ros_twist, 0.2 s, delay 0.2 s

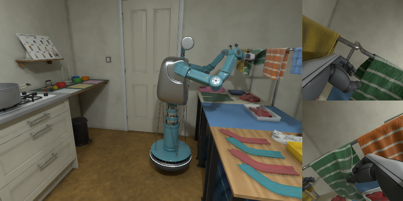R 625 -104 1252, 30 89 -34, 95 -31 0, 0, tips 15 42 126, 20 53 126, 3 49 126. L 689 143 1255, 40 -85 -34, -90 -43 0, 27, tips 15 -26 124, 21 -68 125, 4 -68 125. Base. Camera 74 -1643 1322, -17 94 -29, 98 18 0

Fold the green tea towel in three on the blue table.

right_twist: {linear: {x: 0.000, y: 0.000, z: 0.000}, angular: {x: 0.00, y: 0.00, z: 0.00}}
right_gripper: {position: 0.000}
right_thumb: {thumb_x: 0.000, thumb_y: 0.000, thumb_z: 0.000}
right_index: {index_x: 0.000, index_y: 0.000, index_z: 0.000}
right_middle: {middle_x: 0.000, middle_y: 0.000, middle_z: 0.000}
left_twist: {linear: {x: 0.000, y: 0.013, z: 0.003}, angular: {x: 0.00, y: 0.00, z: 0.00}}
left_gripper: {position: 0.026}
left_thumb: {thumb_x: 0.000, thumb_y: 0.000, thumb_z: 0.000}
left_index: {index_x: 0.000, index_y: 0.004, index_z: 0.005}
left_middle: {middle_x: 0.000, middle_y: 0.000, middle_z: 0.000}
cmd_vel: {linear: {x: 0.000, y: 0.000}, angular: {z: 0.00}}
